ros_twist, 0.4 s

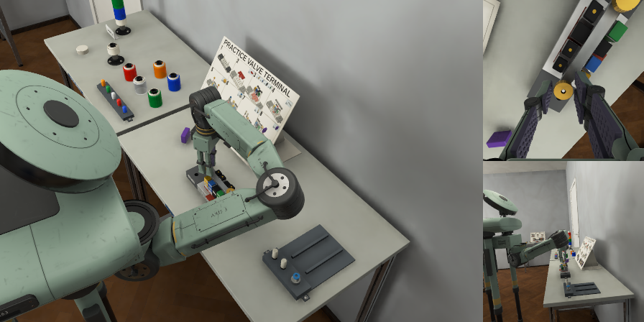R 531 264 101, 0 0 -100, -79 -62 0, 31. Base. Camera 152 -645 1115, 33 62 -71, 88 -47 1

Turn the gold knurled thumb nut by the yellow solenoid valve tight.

twist: {linear: {x: -0.002, y: 0.000, z: -0.001}, angular: {x: 0.00, y: 0.00, z: 2.14}}
gripper: {position: 0.031}
cmd_vel: {linear: {x: 0.000, y: 0.000}, angular: {z: 0.000}}
